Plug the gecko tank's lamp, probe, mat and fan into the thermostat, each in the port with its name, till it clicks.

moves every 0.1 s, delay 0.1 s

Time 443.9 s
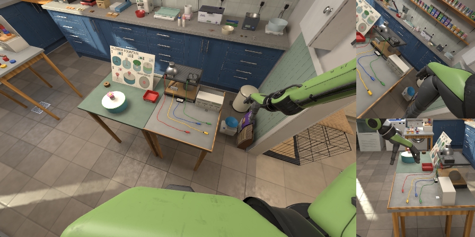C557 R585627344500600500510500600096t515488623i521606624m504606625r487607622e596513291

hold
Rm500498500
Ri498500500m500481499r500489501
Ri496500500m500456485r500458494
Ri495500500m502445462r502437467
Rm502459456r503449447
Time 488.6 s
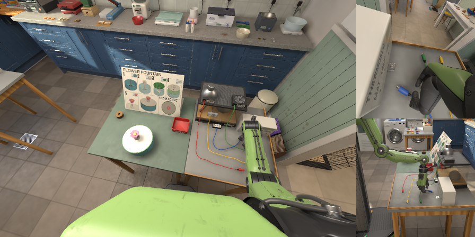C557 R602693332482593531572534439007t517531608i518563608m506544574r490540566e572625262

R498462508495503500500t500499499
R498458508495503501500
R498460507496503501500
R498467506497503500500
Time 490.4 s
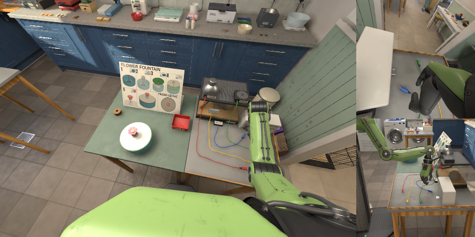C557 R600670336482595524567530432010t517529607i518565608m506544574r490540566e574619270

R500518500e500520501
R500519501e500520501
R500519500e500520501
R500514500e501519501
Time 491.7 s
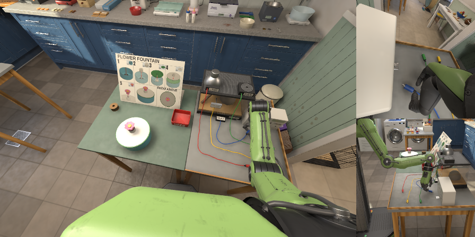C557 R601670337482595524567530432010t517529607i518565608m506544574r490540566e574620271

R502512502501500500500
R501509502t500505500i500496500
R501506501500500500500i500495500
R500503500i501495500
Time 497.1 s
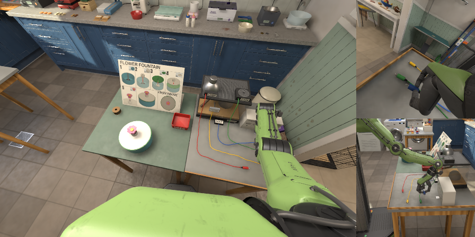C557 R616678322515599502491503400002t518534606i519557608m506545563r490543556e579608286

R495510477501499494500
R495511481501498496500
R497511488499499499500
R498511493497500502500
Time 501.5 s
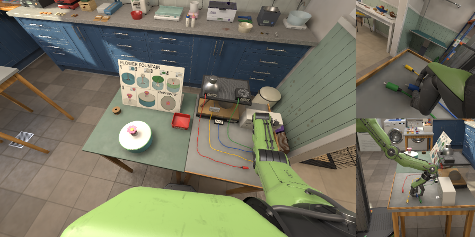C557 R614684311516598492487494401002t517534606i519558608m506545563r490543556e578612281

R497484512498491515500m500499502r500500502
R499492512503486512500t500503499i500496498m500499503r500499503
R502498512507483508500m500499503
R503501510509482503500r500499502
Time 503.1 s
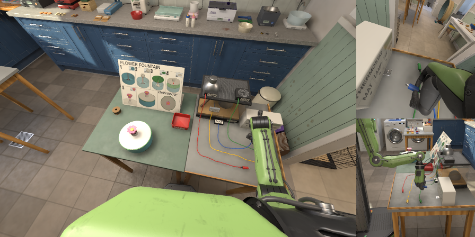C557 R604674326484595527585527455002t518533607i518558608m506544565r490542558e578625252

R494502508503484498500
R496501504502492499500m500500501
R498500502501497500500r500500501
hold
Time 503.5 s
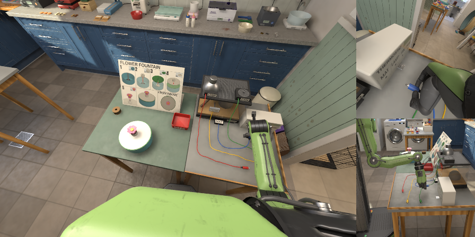C557 R601675330479594527594526479002t517533607i518558608m506544566r490542559e577626248

hold
R500500500500500500500
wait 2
R502503507
R504506515500500501500
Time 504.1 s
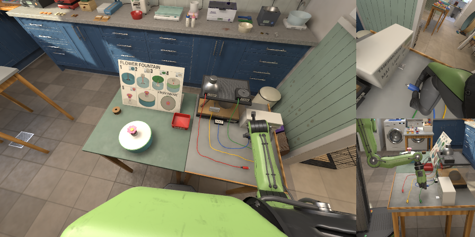C557 R601675330479594526594527480002t517533607i518558608m507544567r490542560e577626248

R505507521500501502500
R505506523500501502500
R505503521500500502500
R504500517
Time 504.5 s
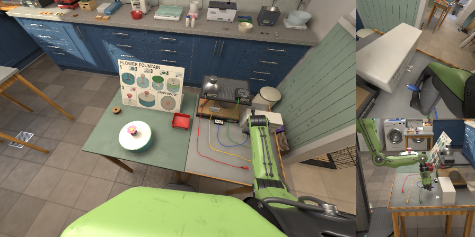C557 R603678339476593527593529479002t517533607i518558608m507544567r490542560e576625257

R503499513500500501500
R502499510t500505498m500500501
R501499507t501508496i502492496
R501499506t501512494i502488494m500501499r500500499
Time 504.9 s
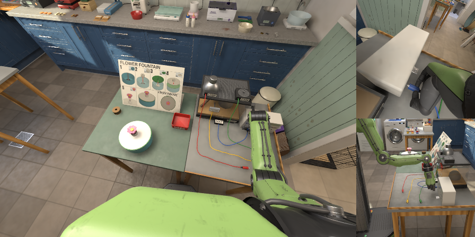C557 R604678345475593526593531479002t516534606i518558608m507544567r490542560e575623264

R500498507501500500500t503515492i503486491m500500497r500501498
R500498508t503517491i503484490m500500497r500501497
R501498510500500501500t504518490i504482488m500500497
R501497511t504520488i504480486m500501498r500500498
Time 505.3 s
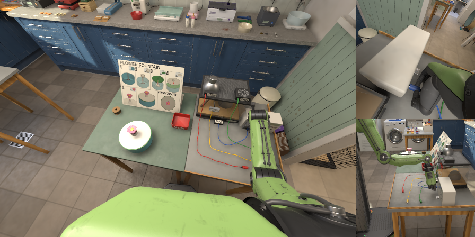C557 R605678346474593527592532479000t515536605i518558608m507544565r490543557e575622266

R500497511t506522487i505478484
R500497511t506522487i505477483
R499497512
R499496511t507522486
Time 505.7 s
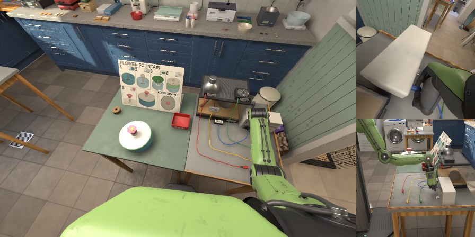C557 R605678348474593526592532478000t513537604i518558608m507545563r490543556e575621269

hold
hold
hold
hold
R500496510
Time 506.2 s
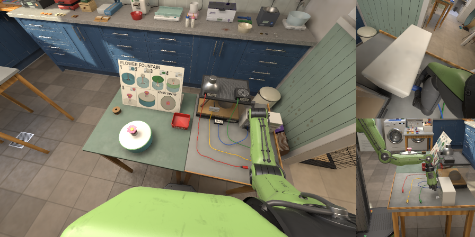C557 R604678348474593526592532478000t513537604i518558608m507545563r490543556e575621269

R500497509
hold
hold
R500498503t504511494i503487493
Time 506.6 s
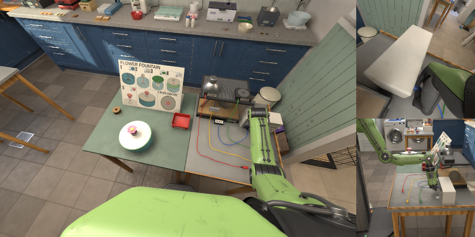C557 R605678348474593526592532478000t513537604i518558608m507545563r490543556e575621269

R500500500t499500500i500499500
R499500499t499499500i499501500
Rt499498500i499502500
R500499499499500500500t500496501i500502499
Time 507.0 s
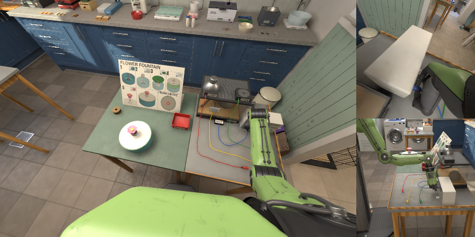C557 R605678347474593527592532479002t513536605i518561609m507545563r490543556e575621267

R500498498t501493502i500505499m500499503r500499502
R500496497t503494501i499505499m500499506r500499505
R500493495500500499500t503497500i499503499r500499505
R499489489501499498500t503500500m500500506r500499506
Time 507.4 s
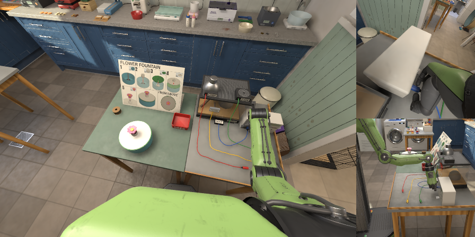C557 R605677346475593526592531478011t515529606i518566608m507544567r490542559e575622267

R497487482501497496500t502500500i500499500m500500505r500499505
R494488474502496495500m500500504r500499504
R492490469502495495500m500500503
R492493472502495496500
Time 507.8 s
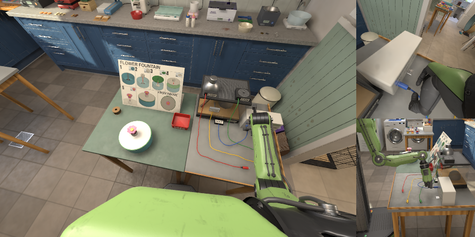C557 R603672337479594527595526483011t517529606i517565608m507544573r490540565e577624257

R493496479501497497500r500500501
R496499489
R498500496500499500500
hold
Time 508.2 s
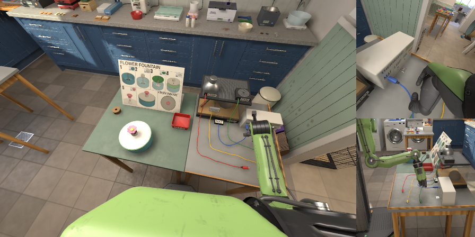C557 R601670330481594528596523487011t517529606i517565608m507544574r490540566e579626245

R499500500500500500500
hold
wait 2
R502501509500501501500
R504502519499502502500
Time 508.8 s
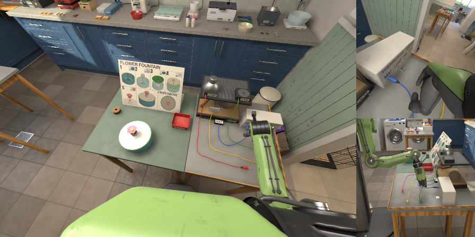C557 R601670330481594528596524487011t517529606i517565608m507544574r490540566e579626245

R506504528498503503500
R507506531498504504500
R506508527499504504500
R504509519499502503500
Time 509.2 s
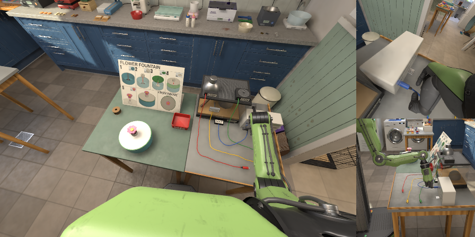C557 R603672342477594527594528482011t517529606i517565608m507544574r490540566e577624258

R502510511500501502500
R502510505
R502509502
R501507502
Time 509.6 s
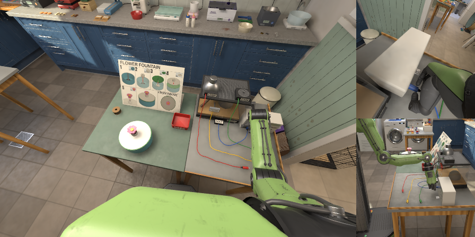C557 R604677346475593527593531481011t517529606i517565608m507544574r490540566e575622265

R500503501500500500500
hold
Rt500504500i500496500
R500500500i501495500
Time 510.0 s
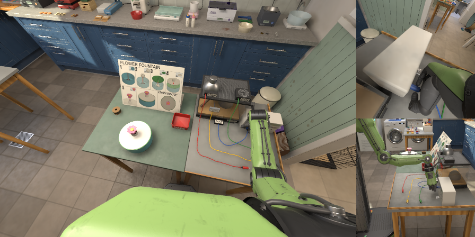C557 R604678347474593527593531481011t517529606i517565608m507544574r490540566e575622266

Ri501495500
Rt500502500i500495500
Rt500502500i500497500
Rt500502500i500500499
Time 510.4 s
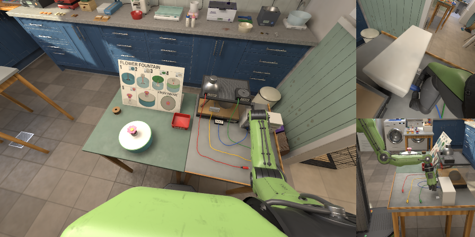C557 R604678347474593527593531481004t517533606i518560608m507544574r490540566e575622266

Rt501502498i501495497m500500499r500500499
Rt502511494i503487493m500500497r500500497
Rt502518489i504481488
Rt502517490m500500497r500500497
Rt502516491i502483490m500500497r500500497
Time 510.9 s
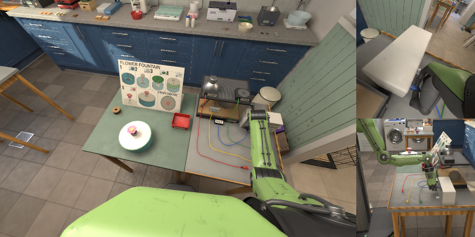C557 R604678346474593527593531481001t518535605i520557607m507544572r490540564e575622266

Rt502514493i502485492m500500497
Rt502513494i503486493m500500497r500500497
Rt501511495i502488494m500500497
Rt501509495i502489494m500500497r500501497
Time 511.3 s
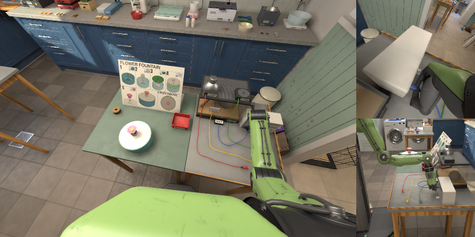C557 R605678347474593527593531481001t518535605i518557608m507544568r490540561e575622266

Rt501510494i502488493m500500497
R499500501500500500500t503518490i504482488m500501498
R499499502t503522486i505478484m500501498r500501499
R499499504t503523486i505477484r500501499
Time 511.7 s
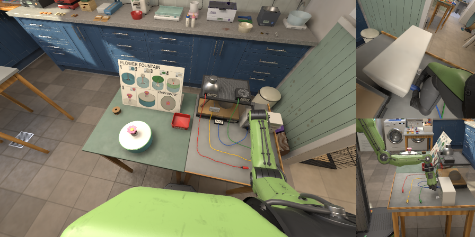C557 R604678347474593527593531481001t517535605i518557608m507544564r490541558e575622266

R499499506r500501499
R499498506501500500500t504522486m500500499r500501499
R499498507
hold
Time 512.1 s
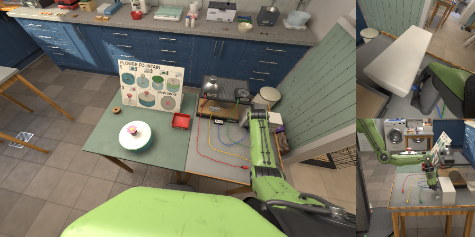C557 R604678348474593527593532480000t516536605i519558608m507545563r490543556e575622267

hold
hold
hold
R500498506500499500500
hold
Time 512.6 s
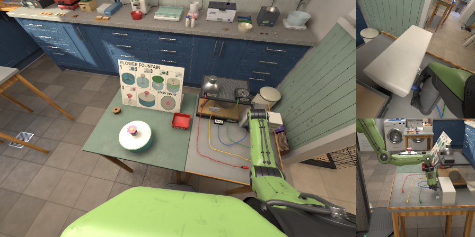C557 R604678348474593527593532480000t516536605i518558608m507545563r490543556e575622268

hold
R500499502t502511494i502487492
R500500499500499499500t500499500i500499500
R500500499t499499500i498501500
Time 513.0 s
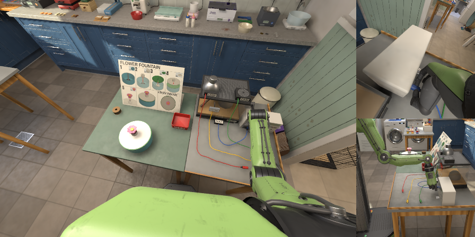C557 R604678347474593527593532480001t518536605i523558608m507545563r490543556e575622267

Rt499498500i496502499
R499500499499500500500t499496499i499502499
R499498498t500494500i499505499m500499503r500499502
R500495497t500495501i498506499m500499506r500499505
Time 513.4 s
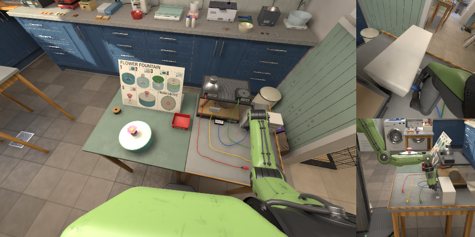C557 R604678346474593526593531480006t517532605i519561608m507545563r490543556e575622266

R500493495500500499500t501498502r500499505
R499489489501499498500t501500501i500501500m500500506r500499506
R496487482501497496500m500500506r500499505
R494488474502496496500r500499504
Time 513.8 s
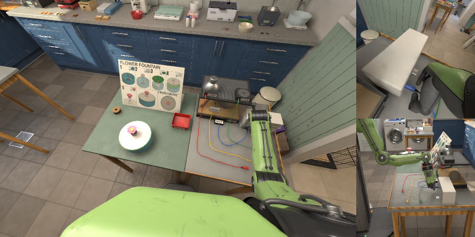C557 R604674343476593527594529481011t517529606i518566607m507544570r490541563e576623262

R492490469503495495500i500499500
R492493472502496496500
R493496479501497497500
R496499489
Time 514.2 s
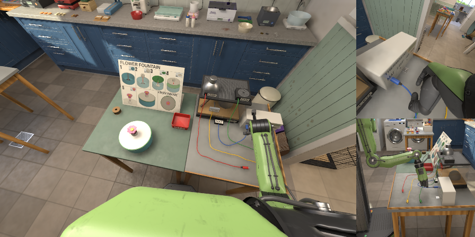C557 R601670331480594529596524488010t517529606i518565607m507544574r490541566e578626248

hold
R499500500
hold
R500500500500499500500
